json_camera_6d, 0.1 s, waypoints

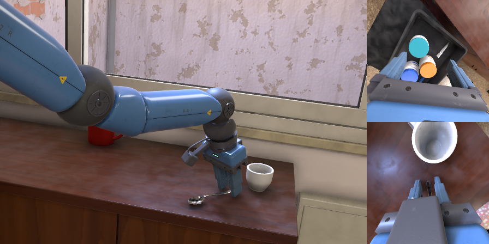R 109 151 1042, 18 83 53, 66 30 -69, 32. L -833 -57 875, -3 90 43, 94 -12 31, 94. Camera 485, 8 -94 -32
{"right": {"position": [0.109, 0.151, 1.042], "rotation": [0.731, -0.470, 0.494, 0.658, 0.297, -0.692], "gripper": 0.032}, "left": {"position": [-0.833, -0.057, 0.875], "rotation": [-0.330, -0.418, 0.846, 0.944, -0.120, 0.308], "gripper": 0.094}}

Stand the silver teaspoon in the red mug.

{"right": {"position": [0.108, 0.157, 1.044], "rotation": [0.724, -0.472, 0.504, 0.666, 0.286, -0.689], "gripper": 0.032}, "left": {"position": [-0.832, -0.057, 0.876], "rotation": [-0.330, -0.418, 0.847, 0.944, -0.119, 0.308], "gripper": 0.094}}
